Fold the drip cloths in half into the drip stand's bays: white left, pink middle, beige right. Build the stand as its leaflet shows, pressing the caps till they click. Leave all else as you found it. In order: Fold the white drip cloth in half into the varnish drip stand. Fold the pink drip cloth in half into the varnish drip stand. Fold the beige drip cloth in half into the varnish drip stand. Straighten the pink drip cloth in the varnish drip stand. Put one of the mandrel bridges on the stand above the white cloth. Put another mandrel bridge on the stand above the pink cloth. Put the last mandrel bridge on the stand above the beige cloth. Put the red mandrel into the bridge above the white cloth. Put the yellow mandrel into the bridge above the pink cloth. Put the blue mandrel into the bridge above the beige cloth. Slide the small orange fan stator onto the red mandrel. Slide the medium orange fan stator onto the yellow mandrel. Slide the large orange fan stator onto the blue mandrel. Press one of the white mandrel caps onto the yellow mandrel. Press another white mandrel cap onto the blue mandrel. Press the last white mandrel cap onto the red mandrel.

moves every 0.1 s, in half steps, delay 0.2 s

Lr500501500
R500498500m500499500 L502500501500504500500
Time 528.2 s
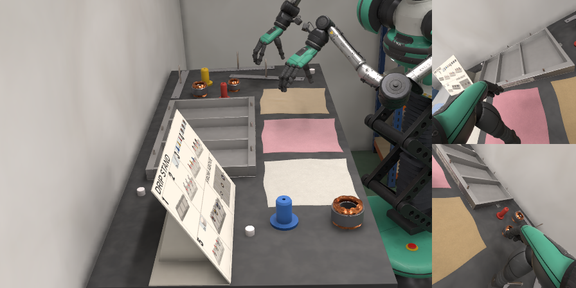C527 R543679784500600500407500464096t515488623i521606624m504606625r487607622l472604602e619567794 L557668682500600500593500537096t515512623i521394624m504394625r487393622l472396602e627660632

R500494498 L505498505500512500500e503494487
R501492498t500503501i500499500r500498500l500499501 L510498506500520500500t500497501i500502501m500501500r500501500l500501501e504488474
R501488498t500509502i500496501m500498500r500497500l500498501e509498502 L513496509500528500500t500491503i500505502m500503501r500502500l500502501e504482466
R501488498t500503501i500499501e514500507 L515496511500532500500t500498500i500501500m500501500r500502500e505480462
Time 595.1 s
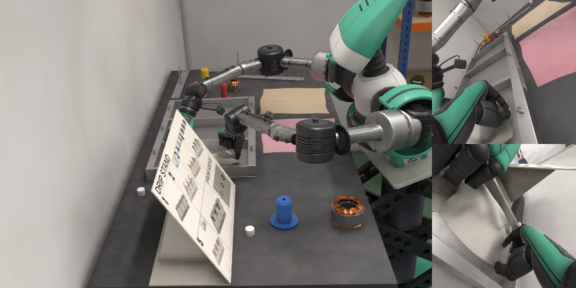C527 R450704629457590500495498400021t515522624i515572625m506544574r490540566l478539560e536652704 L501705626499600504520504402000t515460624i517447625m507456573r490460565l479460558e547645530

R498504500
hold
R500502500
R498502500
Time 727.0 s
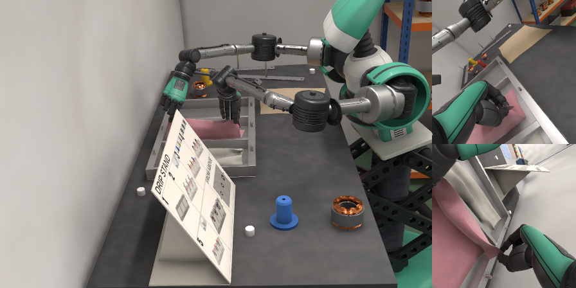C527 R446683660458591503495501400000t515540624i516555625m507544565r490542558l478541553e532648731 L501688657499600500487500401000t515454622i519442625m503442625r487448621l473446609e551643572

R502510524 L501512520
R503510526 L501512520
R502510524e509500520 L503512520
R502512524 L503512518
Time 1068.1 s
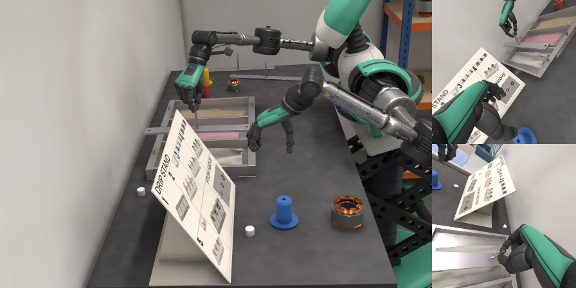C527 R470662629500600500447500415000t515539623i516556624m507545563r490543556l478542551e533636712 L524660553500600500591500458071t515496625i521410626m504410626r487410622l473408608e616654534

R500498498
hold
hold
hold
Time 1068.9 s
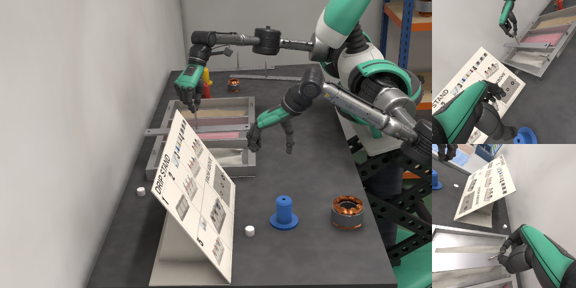C527 R469663628500600500448500415000t515539623i516556624m507545563r490543556l478542551e533636711 L524660553500600500591500458071t515496625i521410626m504410626r487410622l473408608e616654534

R507502488
R507504486
R507504488
R508504490
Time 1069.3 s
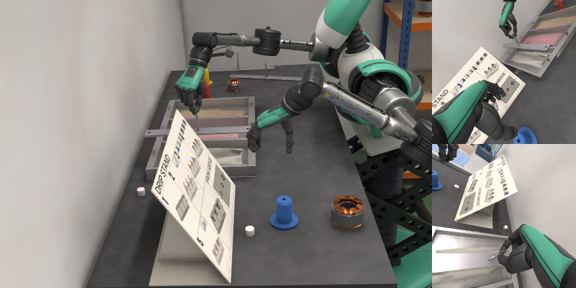C527 R471663626500600500448500415000t515539623i516556624m507545563r490543556l478542551e533637710 L524660553500600500591500458071t515496625i521410626m504410626r487410622l473408608e616654534

R508504490
R506504490
R506506490t503515494i503484493
R506508490
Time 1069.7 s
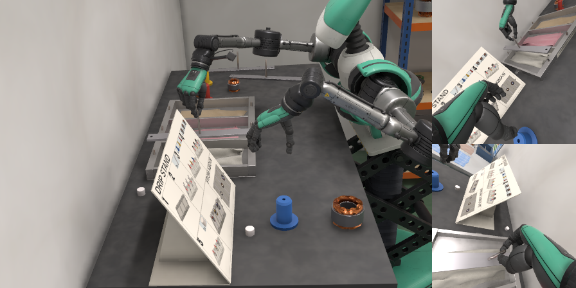C527 R472665623500600500448500415000t515539623i516556624m507545563r490543556l478542551e533637710 L524660553500600500591500458071t515496625i521410626m504410626r487410622l473408608e616654534

R504510493
R503510495
R503510497
R502510500
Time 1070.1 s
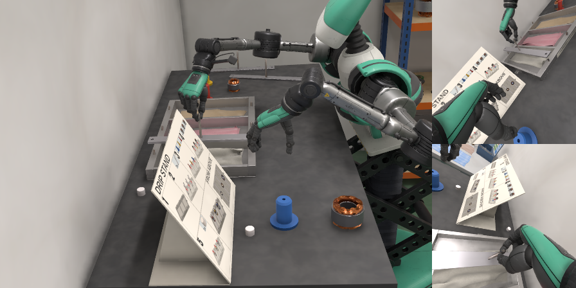C527 R472667622500600500447500415000t516539623i516556624m507545563r490543556l478542551e533638709 L524660553500600500591500458071t515496625i521410626m504410626r487410622l473408608e616654534

R502512500
R500514500
R500512500
R500508502
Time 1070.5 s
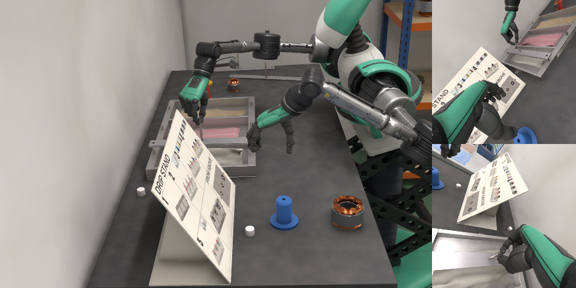C527 R473671621500600500448500415000t516539623i516556624m507545563r490543556l478542551e533640709 L524660553500600500591500458071t515496625i521410626m504410626r487410622l473408608e616654534

R502504501
hold
R500498500
R500498500t501515495
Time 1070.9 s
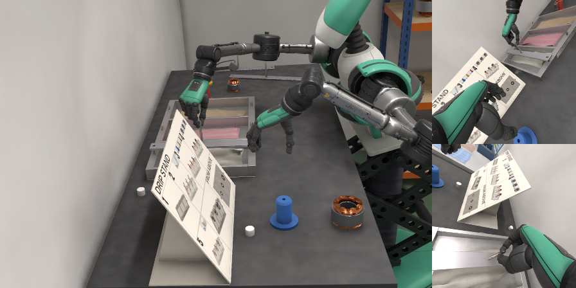C527 R473673621500600500448500415000t516539623i516556624m507545563r490543556l478542551e532641710 L524660553500600500591500458071t515496625i521410626m504410626r487410622l473408608e616654534

hold
hold
hold
Rt501516494
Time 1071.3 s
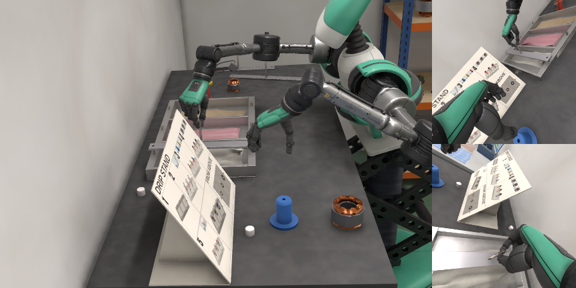C527 R473673621500600500448500415000t516539624i516556624m507545563r490543556l478542551e532641710 L524660553500600500591500458071t515496625i521410626m504410626r487410622l473408608e616654534

hold
hold
hold
hold
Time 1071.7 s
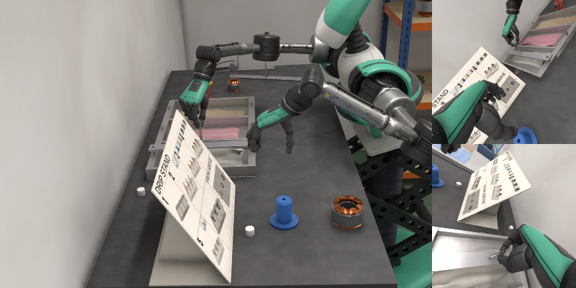C527 R473673621500600500448500415000t515539624i516556624m507545563r490543556l478542551e532641710 L524660553500600500591500458071t515496625i521410626m504410626r487410622l473408608e616654534

hold
hold
hold
hold
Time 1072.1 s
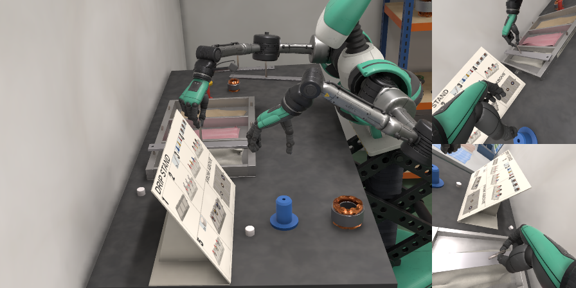C527 R473673621500600500448500415000t515539624i516556624m507545563r490543556l478542551e532641710 L524660553500600500591500458071t515496625i521410626m504410626r487410622l473408608e616654534

hold
hold
hold
hold
